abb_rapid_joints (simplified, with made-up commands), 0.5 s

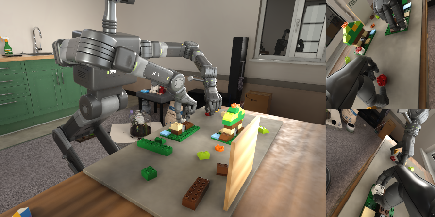R joints 105 20 -113 100 103 -32 -18, 426 63 780, 0 0 -100, 0 100 0, 23, tips 15 26 124, 24 63 125, 6 64 124, -10 43 56, -22 42 51. L joints 99 71 -111 112 89 -34 -11, 459 261 756, 0 0 -100, -66 75 0, 26, tips 16 -18 106, 16 -76 108, 6 -44 75, -10 -40 67, -22 -40 59. Torso joints 189. Base. Camera 880 -691 1117, -57 76 -31, 80 60 1
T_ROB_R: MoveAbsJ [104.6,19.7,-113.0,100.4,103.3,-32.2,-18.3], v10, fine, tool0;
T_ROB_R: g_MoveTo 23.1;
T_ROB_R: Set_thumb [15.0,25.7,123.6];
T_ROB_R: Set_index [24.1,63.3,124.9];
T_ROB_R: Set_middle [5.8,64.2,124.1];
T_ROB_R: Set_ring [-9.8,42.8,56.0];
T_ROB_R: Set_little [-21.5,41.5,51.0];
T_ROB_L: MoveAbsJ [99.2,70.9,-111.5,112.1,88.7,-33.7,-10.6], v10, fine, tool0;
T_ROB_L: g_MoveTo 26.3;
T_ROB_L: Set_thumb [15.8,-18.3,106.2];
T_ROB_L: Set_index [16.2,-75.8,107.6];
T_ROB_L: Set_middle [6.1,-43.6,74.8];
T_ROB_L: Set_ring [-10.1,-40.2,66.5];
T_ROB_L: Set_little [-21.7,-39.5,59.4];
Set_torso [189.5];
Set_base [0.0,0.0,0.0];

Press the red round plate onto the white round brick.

T_ROB_R: MoveAbsJ [104.1,19.5,-113.4,100.2,103.0,-32.1,-18.4], v20, fine, tool0;
T_ROB_R: g_MoveTo 8.6;
T_ROB_R: Set_thumb [17.4,58.0,111.0];
T_ROB_R: Set_index [21.5,48.5,119.9];
T_ROB_R: Set_middle [5.2,50.0,118.0];
T_ROB_R: Set_ring [-9.9,43.1,55.8];
T_ROB_R: Set_little [-20.9,40.7,51.8];
T_ROB_L: MoveAbsJ [101.0,70.3,-114.8,111.7,88.7,-31.8,-10.6], v30, fine, tool0;
T_ROB_L: Set_thumb [15.7,-18.1,106.2];
T_ROB_L: Set_index [15.8,-75.9,107.2];
T_ROB_L: Set_middle [6.1,-43.7,74.3];
T_ROB_L: Set_ring [-10.1,-40.4,66.2];
T_ROB_L: Set_little [-21.5,-39.5,59.4];
Set_torso [187.5];
Set_base [0.0,-0.1,0.0];
